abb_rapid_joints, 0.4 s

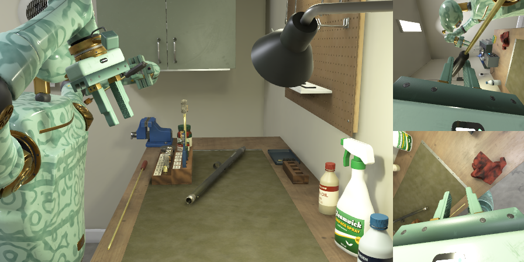R joints 156 58 -86 123 -105 135 -124, 325 -238 1263, 37 1 -93, -53 -82 -22, 32. L joints 69 114 -47 110 -16 115 -47, 258 349 1311, -11 -99 9, 31 -12 -94, 21. Torso joints 286. Base. Camera 489 -1041 1397, -2 98 -20, 100 2 -1
T_ROB_R: MoveAbsJ [155.9,57.6,-85.7,123.4,-105.1,134.7,-123.8], vmax, fine, tool0;
T_ROB_R: g_MoveTo 32.3;
T_ROB_L: MoveAbsJ [68.9,114.1,-46.8,109.8,-15.7,114.6,-46.9], vmax, fine, tool0;
T_ROB_L: g_MoveTo 21.3;
Set_torso [286.2];
Set_base [0.0,0.0,0.0];

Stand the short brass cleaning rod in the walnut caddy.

T_ROB_R: MoveAbsJ [155.9,57.6,-85.7,123.4,-105.1,134.8,-123.8], vmax, fine, tool0;
T_ROB_L: MoveAbsJ [63.4,128.2,-58.6,104.8,-5.8,117.9,-34.9], vmax, fine, tool0;
T_ROB_L: g_MoveTo 0.0;
Set_base [0.0,-0.1,0.0];
